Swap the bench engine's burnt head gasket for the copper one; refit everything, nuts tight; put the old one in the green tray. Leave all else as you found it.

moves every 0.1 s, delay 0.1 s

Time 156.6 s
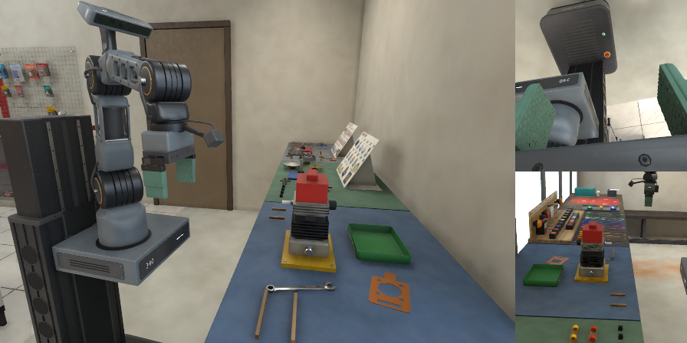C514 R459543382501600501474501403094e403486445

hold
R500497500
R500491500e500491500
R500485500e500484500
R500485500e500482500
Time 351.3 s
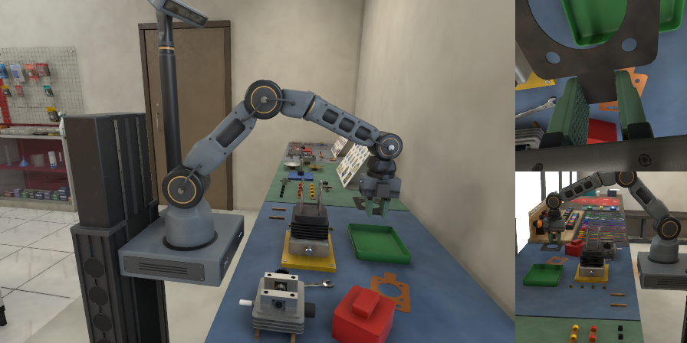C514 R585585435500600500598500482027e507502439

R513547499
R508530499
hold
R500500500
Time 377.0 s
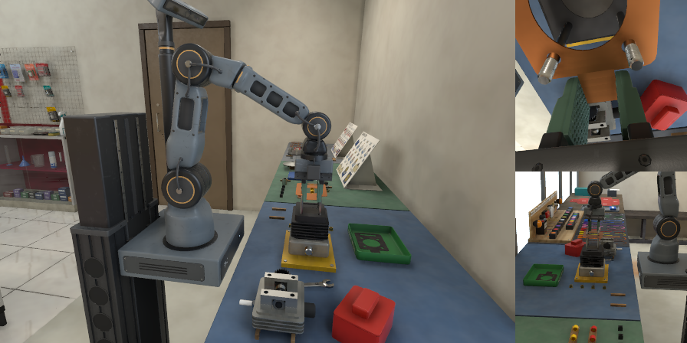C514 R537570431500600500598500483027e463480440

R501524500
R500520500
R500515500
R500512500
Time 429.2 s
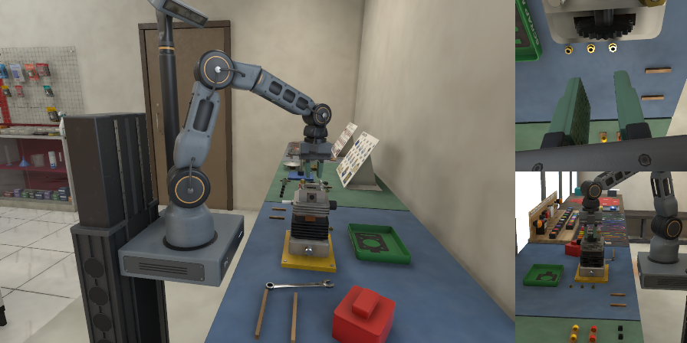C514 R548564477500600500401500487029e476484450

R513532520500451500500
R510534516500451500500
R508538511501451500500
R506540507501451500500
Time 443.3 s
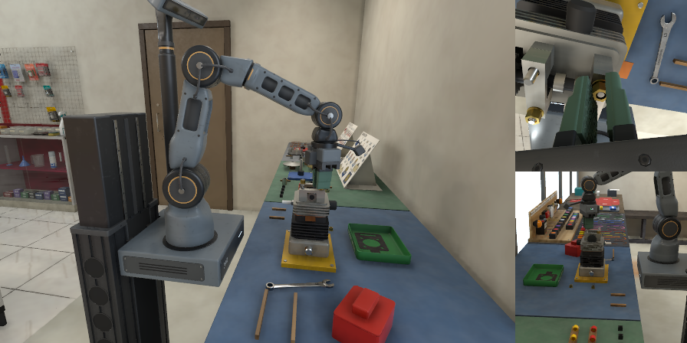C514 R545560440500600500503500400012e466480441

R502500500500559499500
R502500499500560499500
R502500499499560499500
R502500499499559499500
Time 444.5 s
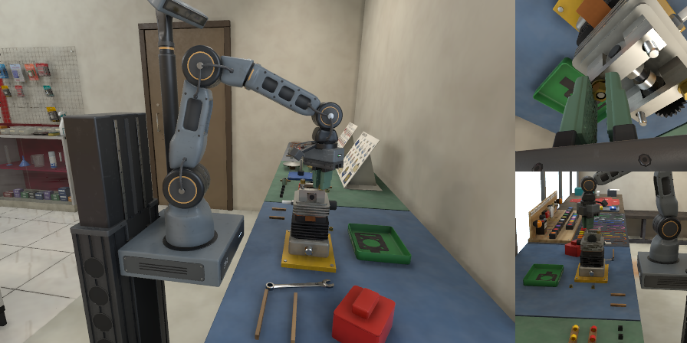C514 R546560440500600501447499585012e466480441

R500500499499535500500
R500500499499513500500
hold
R500500499500500500500
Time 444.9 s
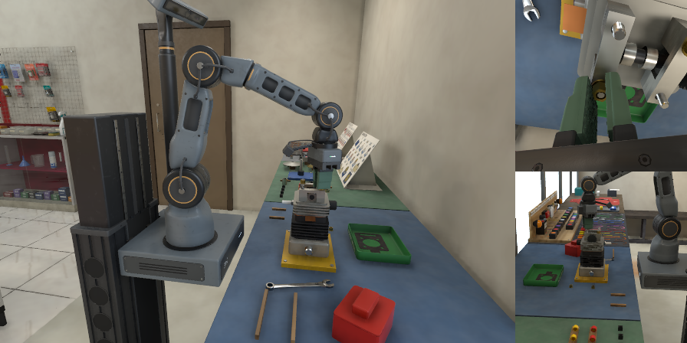C514 R546560440500600500476500597012e466480441

hold
R500500499500500500510
R500500499500500500508
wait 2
R500500500500496500500
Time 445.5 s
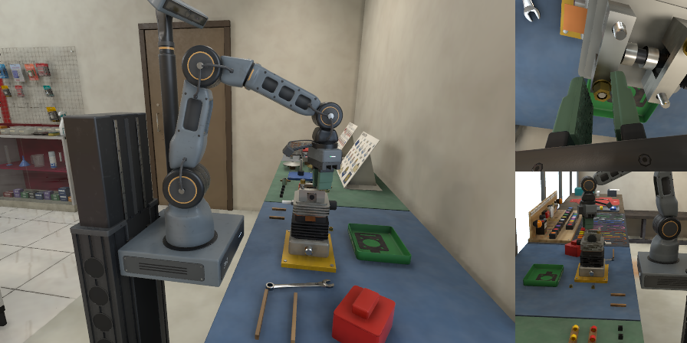C514 R546560440500600500477500597020e466480441

R500500501500475500500
R500500500500454500500
R500500500500443500500
R500499500500441500500
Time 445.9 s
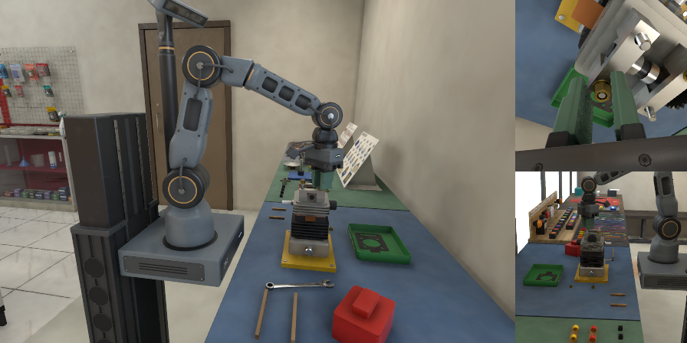C514 R546560440500600500429500570020e466480441

R500499500500441501500
R500500500500441501500
R500500500500440500500
R500500500500440500500
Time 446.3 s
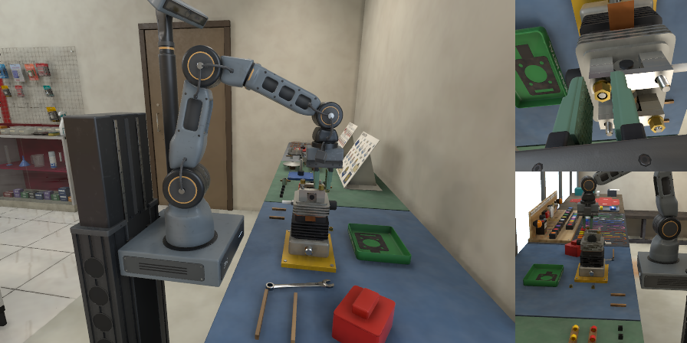C514 R546560440500600500401500490020e466480441

R500500500500441500500
R500500500500441501500
R500500500500441501500
R500500500500441500500
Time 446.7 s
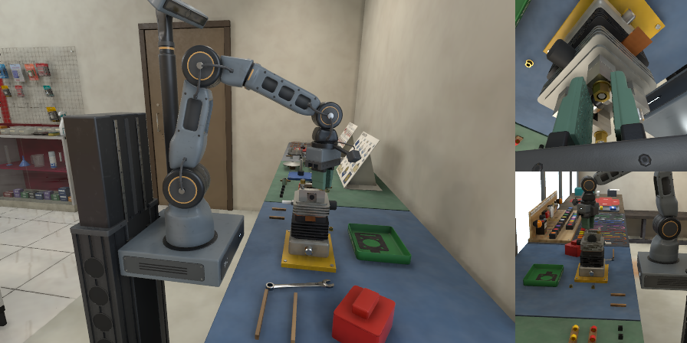C514 R546560440500600500444500417020e466480441

R500500500500441500500
R500499500500441501500
R500499500500440501500
R500500500500440500500
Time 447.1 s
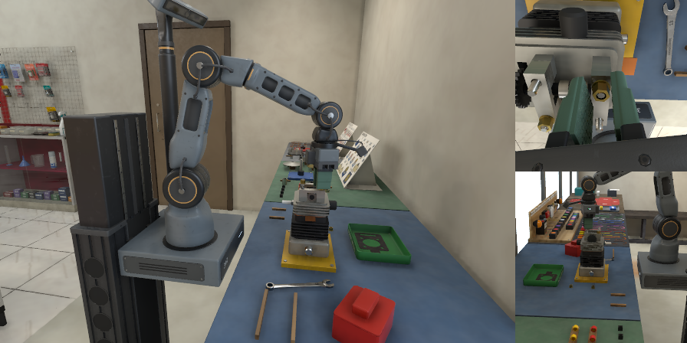C514 R546560440500600500538500407020e466480441

R500500499500441500500
R500500499500441500500
R500500500500441501500
R500500500500441501500
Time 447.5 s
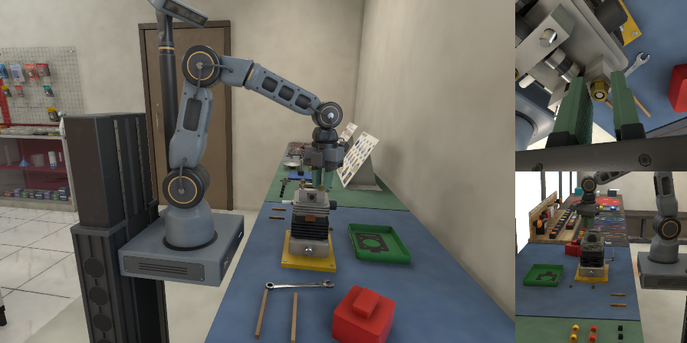C514 R546560440500600500595500469020e466480441

R500500500500441500500
R500500500500441500500
R500500500500441500500
R500500500500444500480
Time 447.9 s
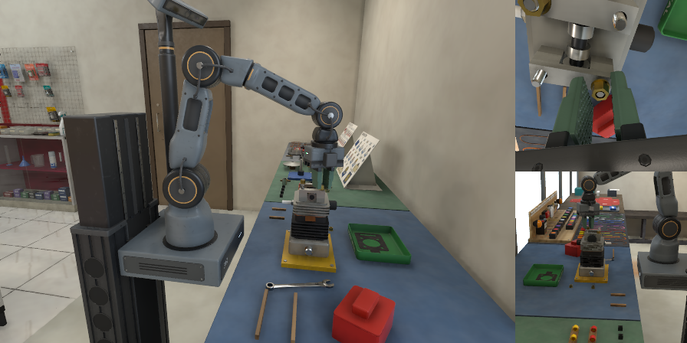C514 R546560440500600500585500552020e466480441

R500500500500465500500
R500499500500487500500
hold
hold
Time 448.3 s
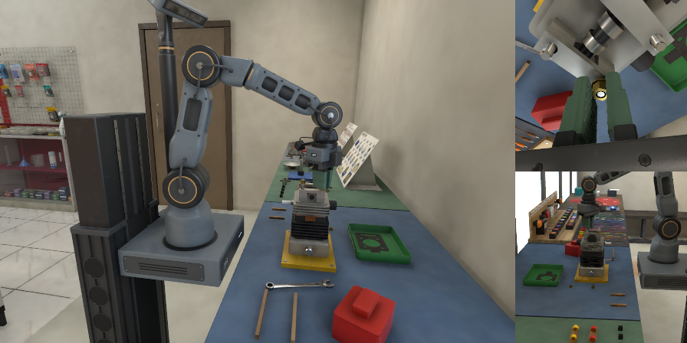C514 R546560440500600500572500569013e466480441

hold
R500500500500504500500
R500500500500524500500
R500500500500546500500
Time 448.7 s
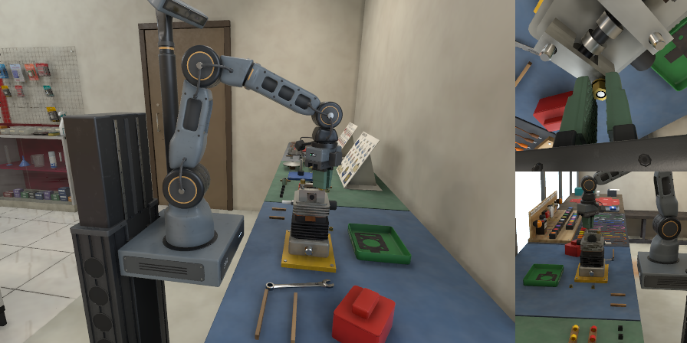C514 R546560440500600500587500550012e466480441

R500500500500557500500
R501500500500559500500
R501500500500559499500
R501500500500559499500
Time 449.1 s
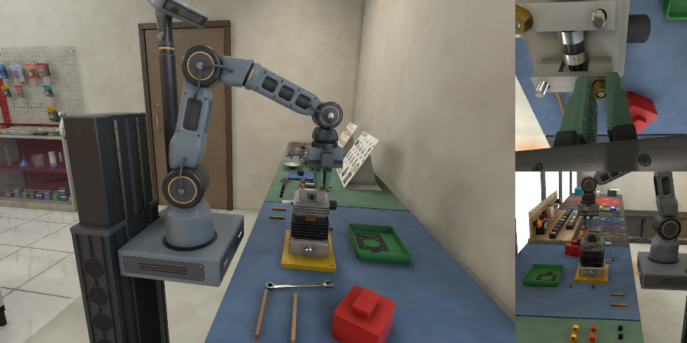C514 R545560440500600500597500477012e466480441

R501500500500560499500
R501500500500560499500
R501500500500559500500
R501500500500559500500
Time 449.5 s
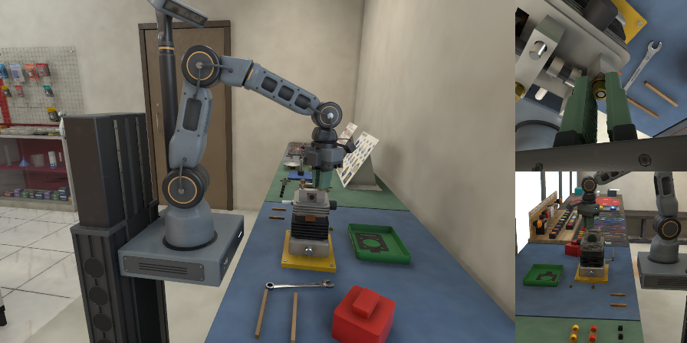C514 R545560440500600501535501406012e466480441

R502500500499559499500
R502500500499559499500
R502500500500559499500
R502500499500560499500
